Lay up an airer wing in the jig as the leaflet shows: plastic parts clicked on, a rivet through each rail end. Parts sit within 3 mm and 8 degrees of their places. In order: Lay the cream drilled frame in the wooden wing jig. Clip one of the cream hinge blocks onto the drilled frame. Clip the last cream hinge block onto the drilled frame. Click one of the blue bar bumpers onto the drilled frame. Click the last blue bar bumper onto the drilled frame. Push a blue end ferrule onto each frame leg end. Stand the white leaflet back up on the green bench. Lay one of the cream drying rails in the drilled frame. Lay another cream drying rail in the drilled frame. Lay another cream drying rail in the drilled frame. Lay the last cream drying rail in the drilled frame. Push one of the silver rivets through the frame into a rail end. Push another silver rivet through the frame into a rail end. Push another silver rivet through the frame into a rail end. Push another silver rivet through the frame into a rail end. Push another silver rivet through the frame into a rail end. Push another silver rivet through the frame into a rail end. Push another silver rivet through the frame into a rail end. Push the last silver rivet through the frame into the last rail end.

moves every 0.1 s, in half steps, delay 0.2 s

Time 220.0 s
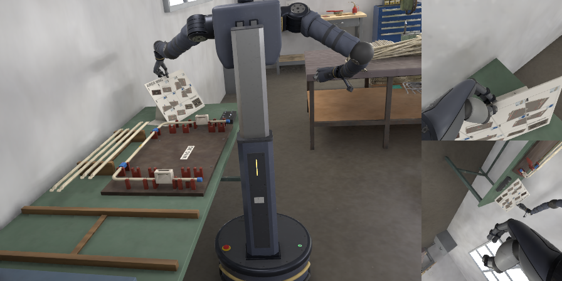C522 R642626764514500599407535513034t515522624i524571626m506572625r490540566l478540559e647579643 L415625862545588513583463459000t515457623i522446625m505445624r490457556l478458551e439572768

hold
Lt504483493i499511496m500508497
Lt500499500i500500501m500501500
Lt500501500i499498500m500499500
Lt500502500i500497500m500497500
Lt500503499i500496499m500496499
Lt500508500i500492500m500492500r500501502l500501501
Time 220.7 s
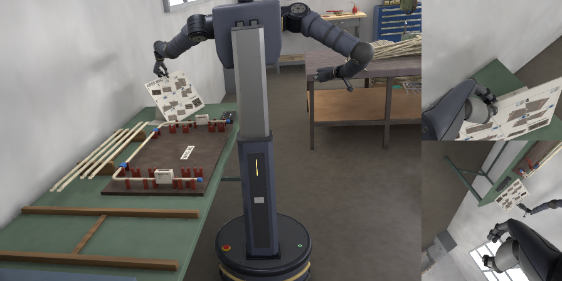C522 R642626764514500599407535513034t515522624i524571626m506572625r490540566l478540559e647579643 L414625862545588513583464459001t515460624i522445626m505444625r490457556l478458551e440572768

Lt500519500i500485500m500484501r500500504l501503503
L500500500t501518501i500486500r500501505l500501504
Lt500511500m501491500r501503505l500501503
Lt500503500i501496500r500503504l501501506
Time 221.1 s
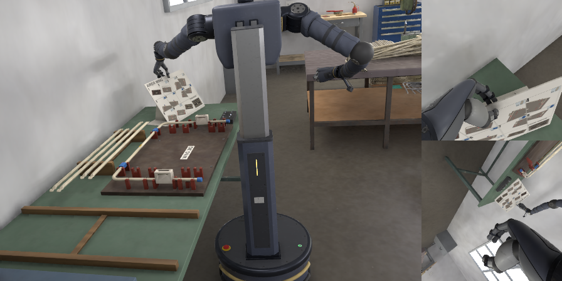C522 R642626764514500599407535513034t515522624i524571626m506572625r490540566l478540559e647579643 L414626862545588512583463459018t515469624i523436626m505435625r490457558l478459552e440572768

Lr500502503
Lr500500502
Lr500500502
hold
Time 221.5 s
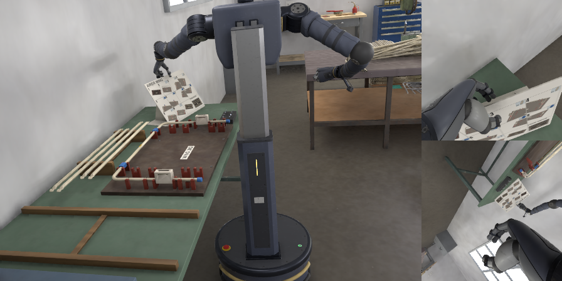C522 R642626764514500599407535513034t515522624i524571626m506572625r490540566l478540559e647579643 L414626862545588512583463459038t515479624i524427626m506427625r490460564l479461559e440572768

Lr500500501
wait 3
L498496500
L494490503
L488478505
L485462508
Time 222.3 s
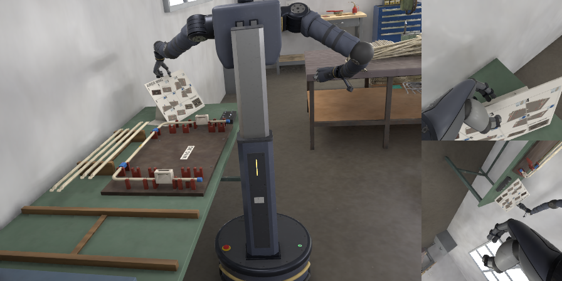C522 R642626764514500599407535513034t515522624i524571626m506572625r490540566l478540559e647579643 L414626862545588513583463459038t515479624i524427626m506427625r490460566l479461559e440572768

L492450499
L506446483500502500500
L517448468500504502500
L536458460505512506500
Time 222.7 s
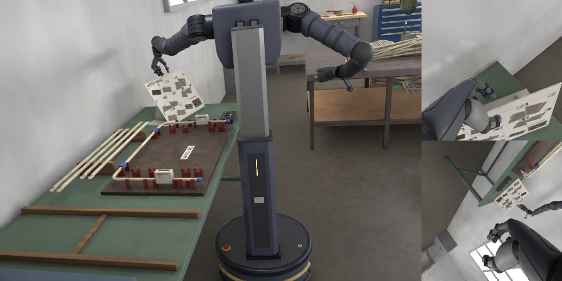C522 R642626764514500599407535513034t515522624i524571626m506572625r490540566l478540559e647579643 L412617862545588512583464459038t515479624i524427626m506427625r490460566l479461559e439568770

L562476455507522511500e463558435
L579488452509528513500
L595490444512534515500
L608492435514540519500
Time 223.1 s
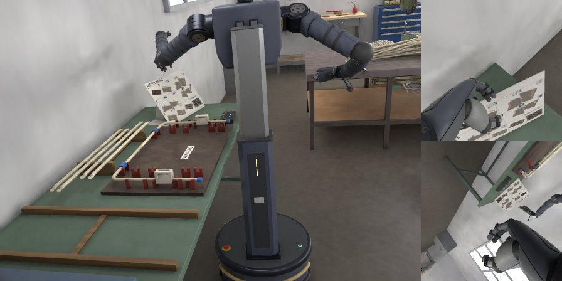C522 R642626764514500599407535513034t515522624i524571626m506572625r490540566l478540559e647579643 L422610854540591512581471448038t515479624i524427626m506426625r490460566l479461559e432578759

L615498430514544521500
L615506430514544521500
L616518432514544521500
L612530434514542521500
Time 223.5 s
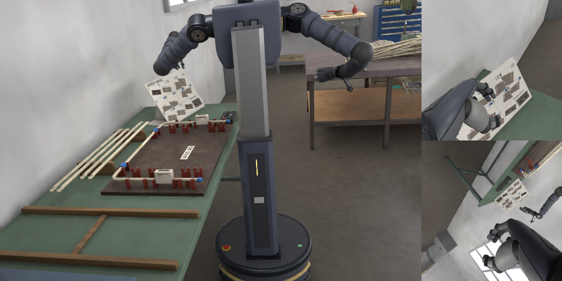C522 R642626764514500599407535513034t515522624i524571626m506572625r490540566l478540559e647579643 L444609840529595511565489425038t515479624i524427626m506426625r490460566l479461559e426588744

L608546436512542519500
L604558437512540519500e500524458
L598568440512536519500e506526459
L593574442512534517500
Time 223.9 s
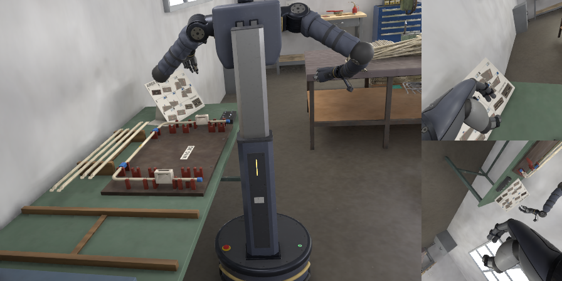C522 R642626764514500599407535513034t515522624i524571626m506572625r490540566l478540559e647579643 L466616826518597514540506409038t515479624i524427626m506426625r490460566l479461559e425595733

L591578444512534515500
L591580444512534517500
L587576447512534517500
L583572449510532515500
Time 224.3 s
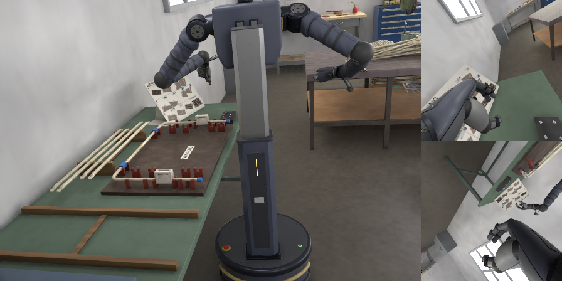C522 R642626764514500599407535513034t515522624i524571626m506572625r490540566l478540559e647579643 L486632814509598519515518403038t515479624i524427626m506426625r490460566l479461559e427601725

L562556459507524511500
L539536474507516507500
L519518488
hold
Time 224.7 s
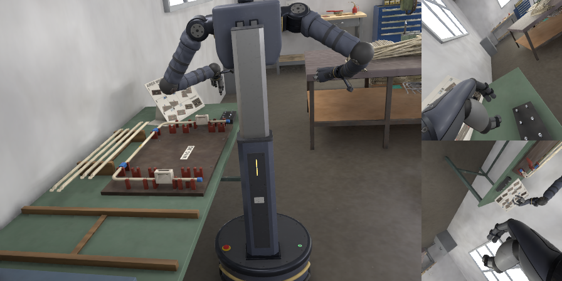C522 R642626764514500599407535513034t515522624i524571626m506572625r490540566l478540559e647579643 L501646805503597525492525404038t515479624i524427626m506426625r490460566l479461559e434608718

hold
L500500500
hold
R500502502500502502500
R499506508497506508500
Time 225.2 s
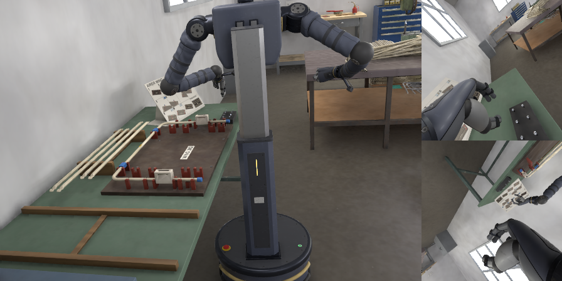C522 R642626764514500599407535513034t515522624i524571626m506572625r490540566l478540559e647579643 L503647804503597526490526404038t515479624i524427626m506426625r490460566l479461559e435609717

R496510519494512517500
R491516529489520525500
R488522537485528534500e492532519
R484528544482532542500e489540525
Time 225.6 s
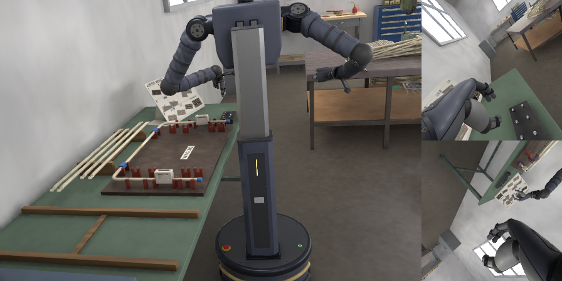C522 R642628766520505598406527518034t515522624i524571626m506572625r490540566l478540559e647581644 L503647804503597526490526404038t515479624i524427626m506426625r490460566l479461559e435609717

R477532549481536550500e489544533
R467534554478538559500e490546541
R455536555477540565500
R445534554477542569500
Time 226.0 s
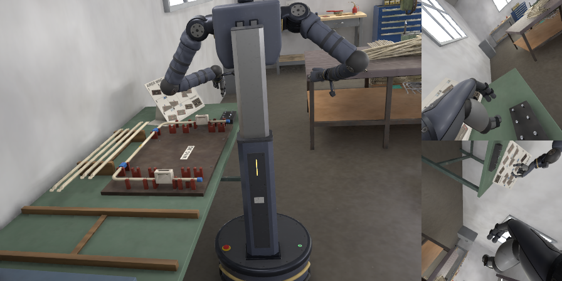C522 R639635776538527588408500540034t515522624i524571626m506572625r490540566l478540559e645589650 L503647804503597526490526404038t515479624i524427626m506426625r490460566l479461559e435609717

R435532551475542571500e490546561
R427528548473542571500e493542567
R422522542473542567500e493536571
R417516537474540563500e492532573
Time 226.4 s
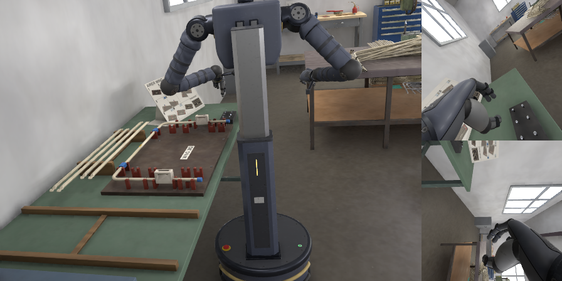C522 R626644787540562568434468568034t515522624i524571626m506572625r490540566l478540559e643600661 L503647804503597526490526404038t515479624i524427626m506426625r490460566l479461559e435609717

R419510529476538559500e491526571
R424504522477536553500e493520569
R429500515480532544500e493516565
R439496510482528536500e494512559
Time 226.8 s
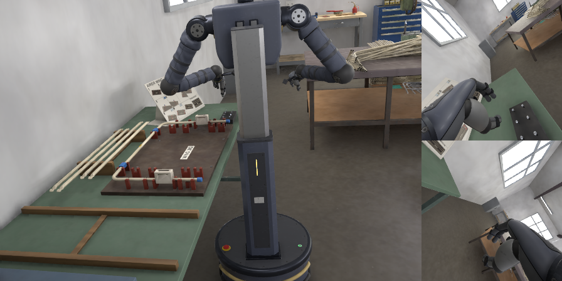C522 R606648794519589542479462590034t515522624i524571626m506572625r490540566l478540559e640608680 L503647804503597526490526404038t515479624i524427626m506426625r490460566l479461559e435609717

R450494505485524528500e495506553
R460494502488520521500e497504545
R470496501490516515500e497502532 Le495496507
R482498500493510509500e498500522
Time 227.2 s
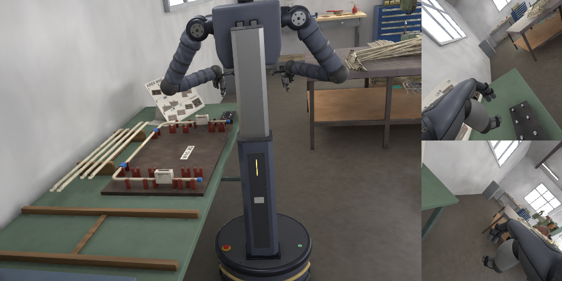C522 R596647795507595530502470595034t515522624i524571626m506572625r490540566l478540559e639610689 L503647804503597526490526404038t515479624i524427626m506426625r490460566l479461559e435609717

R492498501496504504500
hold
hold
hold
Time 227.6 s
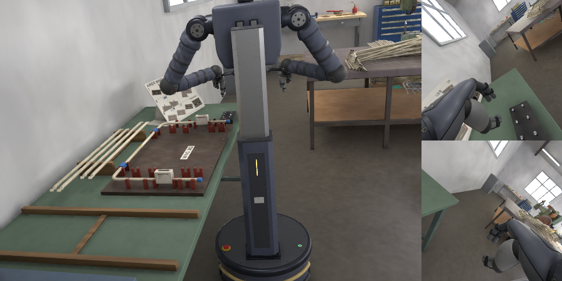C522 R592647795503597525510474596034t515522624i524571626m506572625r490540566l478540559e639610694 L503647804503597526490526404038t515479624i524427626m506426625r490460566l479461559e434608718

B499500503
B497500510
B493500522
R498498498 L498498498 B489500535
L496498496 B485499546
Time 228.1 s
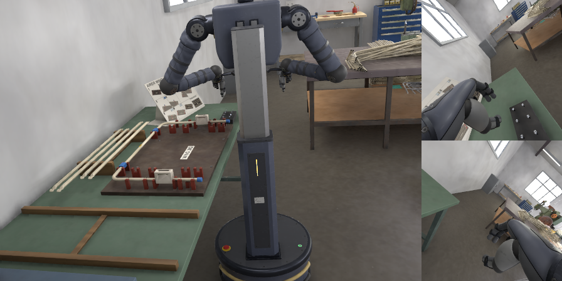C522 R591647795502597525509475596034t515522624i524571626m506572625r490540566l478540559e638610695 L501647803502597526491526404038t515479624i524427626m506426625r490460566l479461559e434608716

R496498496 B482499555
R496498498 B479499563
L500500498 B477499569
L500500498 B476498575
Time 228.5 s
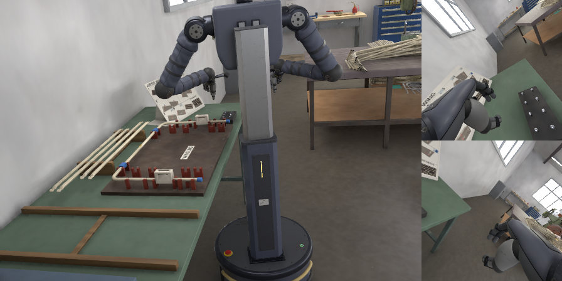C522 R575647795499597526496474597034t515522624i524571626m506572625r490540566l478540559e635610702 L485647792499597526504526404038t515479624i524427626m506426625r490460566l479461559e430608697

R500500500 B475498579
B474498580
B474498578
B475498576
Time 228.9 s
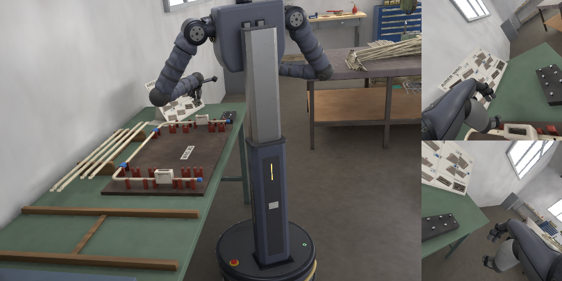C522 R545647790493597524472474593034t515522624i524571626m506572625r490540566l478540559e625610716 L459647764493597525528526407038t515479624i524427626m506426625r490460566l479461559e429608654

B476498572
B478498566
R502500501 B481499558
B484499549
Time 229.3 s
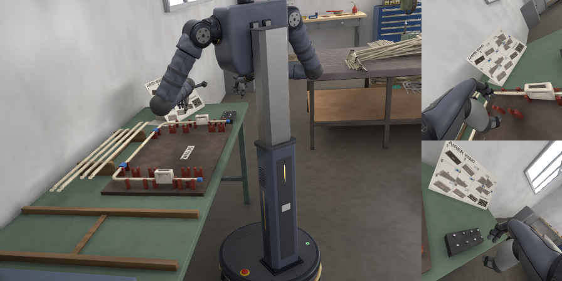C522 R521647779488597522452474584034t515522624i524571626m506572625r490540566l478540559e615610725 L443647735487597523547526416038t515479624i524427626m506426625r490460566l479461559e437608622

L501500503 B487499540
B490499530
R503500502 B494499518
L500500503 B499500508
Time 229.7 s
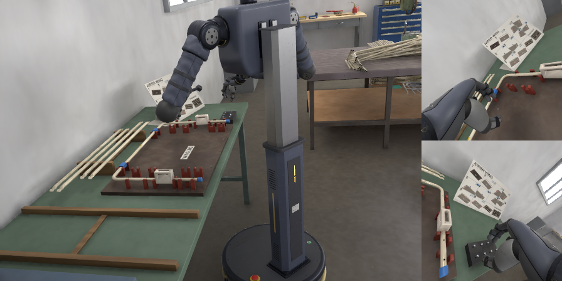C522 R508647770485597521442474577034t515522624i524571626m506572625r490540566l478540559e610610728 L436647716485597521558526423038t515479624i524427626m506426625r490460566l479461559e444608607

L501500506 B503500509
B507500520
L497502500 B511500535
R496500499 B515500548
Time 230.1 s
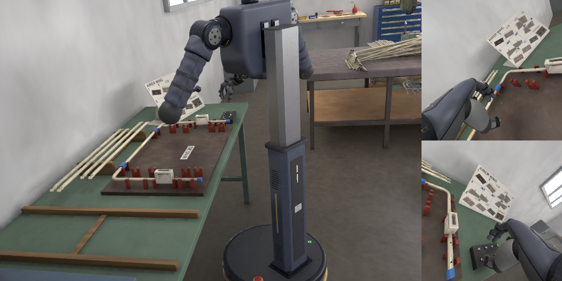C522 R505647768484597520439474575034t515522624i524571626m506572625r490540566l478540559e608610730 L435647712484596521561526425038t515479624i524427626m506426625r490460566l479461559e446608603

B519501558
B522501567
R497502500 B524501573
L499500498 B525501577
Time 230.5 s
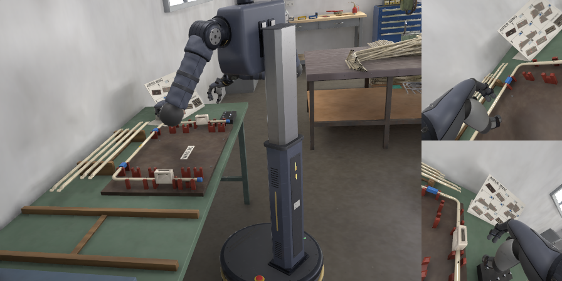C522 R486647766481597518430474567034t515522624i524571626m506572625r490540566l478540559e593610742 L423647702481596518570526433038t515479624i524427626m506426625r490460566l479461559e448608595

R499500498 B525502580
B525502581
B525502577
B523502571
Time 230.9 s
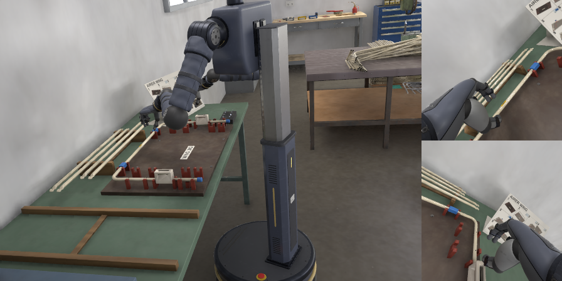C522 R453647759478597513417474550034t515522624i524571626m506572625r490540566l478540559e564610757 L406647682478597514582526450038t515479624i524427626m506426625r490460566l479461559e454608583

L501500502 B521501564
B518501554
B514501543
R503498501 B510500531
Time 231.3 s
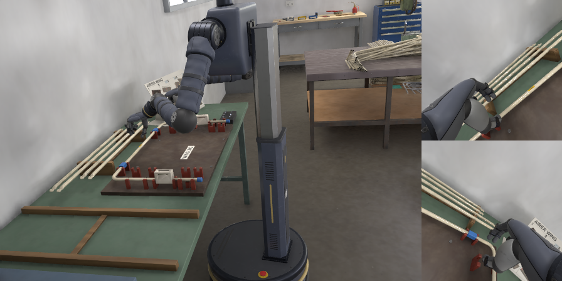C522 R425647744476597509409475532034t515522624i524571626m506572625r490540566l478540559e533610766 L395647659476597509591526468038t515479624i524427626m506426625r490460566l479461559e463608572

L502498501 B506500517
R505498503 L501498504
hold
hold
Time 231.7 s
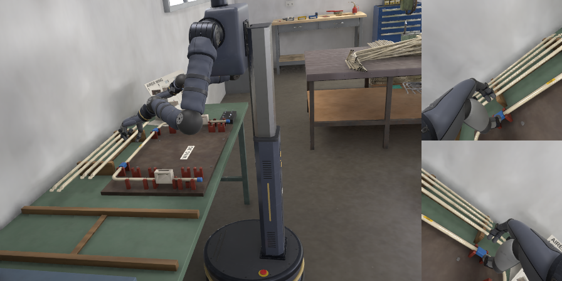C522 R413647735475597506406475523034t515522624i524571626m506572625r490540566l478540559e518610768 L392647648475597507594526477038t515479624i524427626m506426625r490460566l479461559e468608568

L502500500
hold
hold
hold
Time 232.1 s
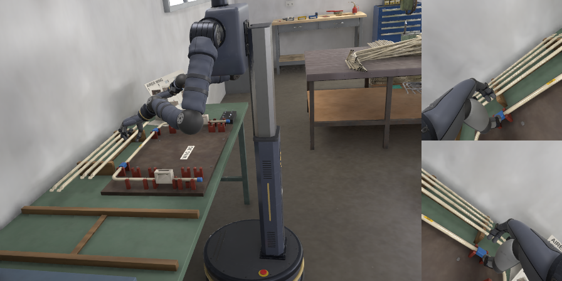C522 R413647735475597506406474523034t515522624i524571626m506572625r490540566l478540559e519610768 L392647648475597506594526477038t515479624i524427626m506426625r490460566l479461559e468608569

hold
R482502500500500498500t500498500i500502500m500502500 L485502506500500498500
R458506498499500494500 L463506515499500494500
R420512495497498488500m500501500 L431512527497498488500
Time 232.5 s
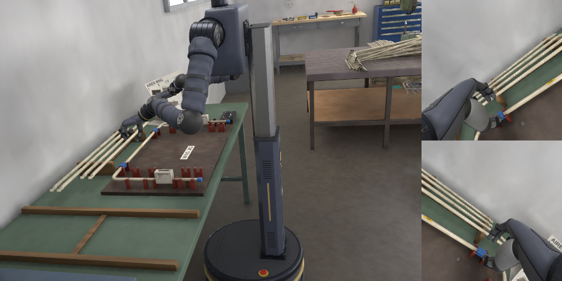C522 R413647736475597506406475523034t515522624i524571626m506572625r490540566l478540559e519610768 L392647648475597506594526477038t515479624i524427626m506427625r490460566l479461559e468608569

R389516494497498486500 L402516537496498484500
R373520494496498484500 L387522542496498483500
R377528493496498484500 L391528541496498484500
R404544495497498488500 L419546532497500488500e440490566
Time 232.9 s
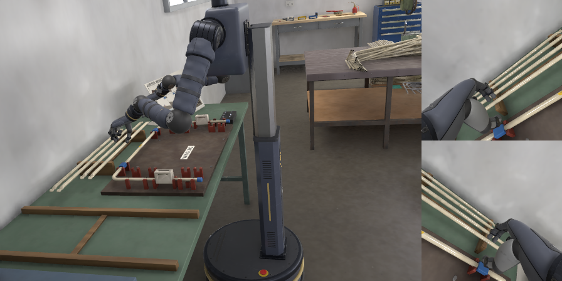C522 R392651734485599504404485522038t515521624i524573626m506573625r490540566l478540559e496611761 L373651656485599503596515478038t515479624i524427626m506426625r490460566l479461559e452609583

R439560496498500492500 L451560520499500494500e467494549
R473556498 L479554507
R492538500 L496536501500500500500
R500520502 L501520498
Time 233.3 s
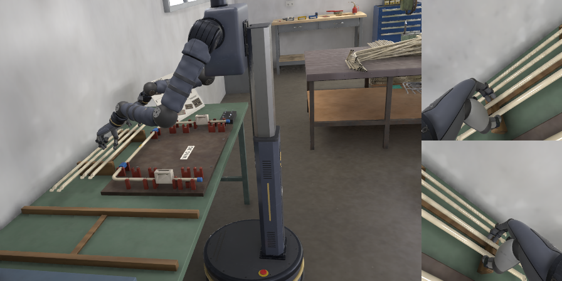C522 R377660733492600502403492522038t515521624i524573626m506573625r490540566l478540559e482610755 L360660661492600502597508478038t515479624i524427626m506426625r490460566l479461559e443608593

R502508500
hold
hold
R500508500t500505500i500495500m500496500 L500506500t500497500i500505499m500504500
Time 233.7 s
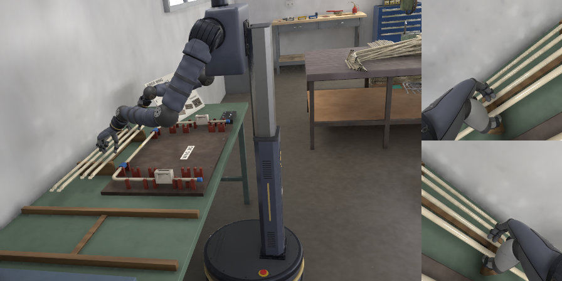C522 R377664733492600502403491522038t515521624i524573626m506573625r490540566l478540559e481610752 L360664660492600502597509478038t515479624i524427626m506426625r490460566l479461559e443608595

R499516502i500494500m500495500 L500516500t500496500i500506499
R498526500t500505500i500494500m500495500 L500526500t500496500i500505500m500504500
R496532501t500504500i500494500m500495500 L498532500t500497500i500503500m500504500
R498530500498498500500t500504500i500494500m500495500 L498530500t500497500i500503500m500504500
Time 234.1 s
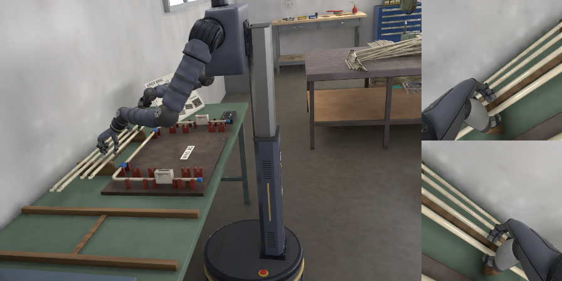C522 R376667734491600502403491522028t515525624i524568626m506569625r490540566l478540559e481610751 L360667660492600502597509478030t515476624i524432625m506430625r490460566l479461559e444609597

R498522500t500504500i500494500m500495500 L498522500t500497500i500504500m500504500
R500512500500500500500t500504500i500494500m500495500 L500510500t500497500i500504500m500504500
Rt500504500i500494500m500495500 L502504500500498500500t500496500i500504500m500504500
Rt500504500i499493500m500495500 Li500504500m500504500
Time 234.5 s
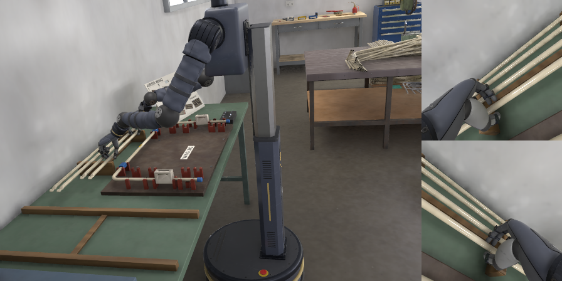C522 R376672734491600501403491521018t515529624i524561626m506563625r490540566l478540559e480611750 L360672661492600502597509478023t515473624i524435625m506435625r490460566l479461559e444609598

Rt500505500i499497500m500495500 L500500500t500496500i500504500m500504500
Rt500500499i499499499m500495500 Lt500496500i500504500m500504500
Rt500503499i500495498m500499499 Lt500496500i500505500m500505500
Rt501508498i499493498m500498498r500500499 Lt500499500i500503500m500505500
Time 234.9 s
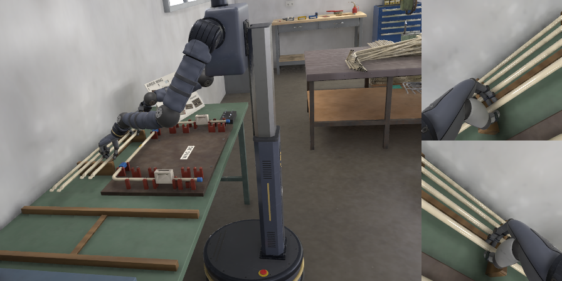C522 R376672734491600501403491521012t515531625i524558627m506558626r490540566l478540559e480611750 L360672661492600502597509479014t515469624i524440625m506440625r490460566l479461559e444610599

Rt501513497i499491498m500496498r500500497l501500498 Lt500497499i499501499m500501499
Rt501514496m499495497 Lt501493498i499502499m500502498r500499499l500499499
Ri498491497m499495498r500500497l501501497 Lt501488496i499504498m500503497r500500497l500500497
R500498500r500500497 L500498500t501489497m499504498l501500497
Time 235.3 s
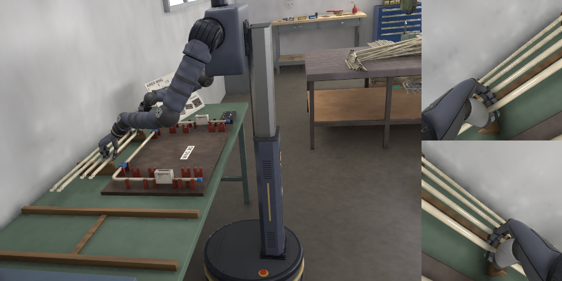C522 R376672734491600502403491521010t515532625i525556626m507557625r490540564l479540558e480611750 L360672661492600502597509479012t515468624i524441625m506441625r490460565l479461559e444610599

R500490500r500500497l500500498e499496511 L500490500i499506498m499505498r500500497l501500497
R500480500r500500497l500500498 L500478500r500500497l501499497
R502460500 L500460498
R508444498r500501497l500501498 L506444499r500500497l500500498
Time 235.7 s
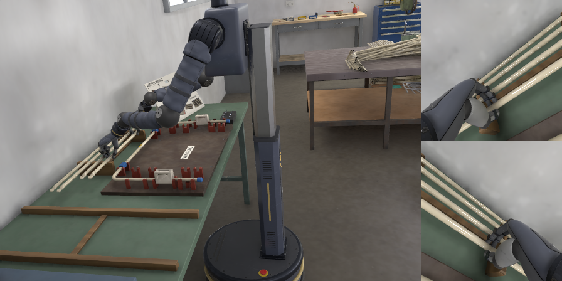C522 R376671734492600502403491521010t515532624i524556626m506557625r490540561l479540555e480610750 L360671661492600502597509479010t515467624i524442625m506441625r490460562l479461556e444610598

R530438495 L531440492l500500498
R559446488 L561446487r500499497l500500498e524500449
R592468481r500501498l500501498 L592466479
R616488476 L614486476
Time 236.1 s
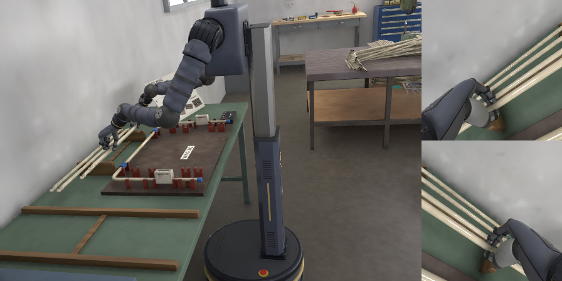C522 R380660733491600501403491521010t515532625i524556626m506557625r490541558l478541553e483610754 L364660660492600502597509479010t515467624i524442625m506442625r491460559l479460553e445609594

R625498473e599512525 L625500473r499499499l500499499
R623500474r499501499e596506524 L625500473
R623502474e597502519 L623502474
R623502474e598496515 L623502474r500498499l500499499
